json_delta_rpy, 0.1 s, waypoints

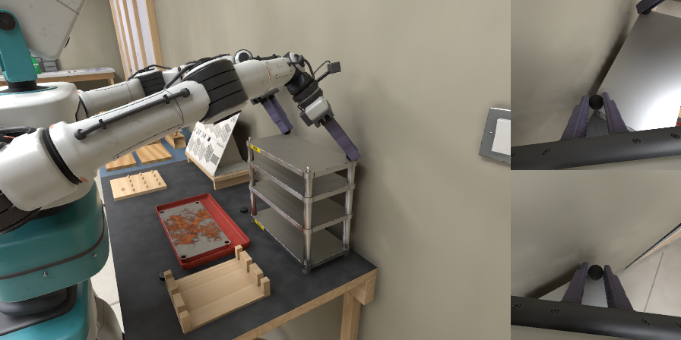R 723 -130 318, 50 -36 -79, -58 -82 0, 31. L 714 169 317, 34 -46 -82, -80 -60 0, 27. Base. Camera 192 -678 582, 39 84 -38, 89 -44 -5

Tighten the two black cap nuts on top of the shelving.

{"right": {"position": {"x": 0.2, "y": -0.4, "z": 0.1}, "rotation": {"roll": 0.1, "pitch": 0.0, "yaw": 0.8}, "grip": 0.29}, "left": {"position": {"x": 0.0, "y": 0.1, "z": -0.4}, "rotation": {"roll": 0.2, "pitch": -0.3, "yaw": -0.5}, "grip": 0.31}, "base": {"forward": 0.1, "left": -0.1, "turn_left": 0.0}}
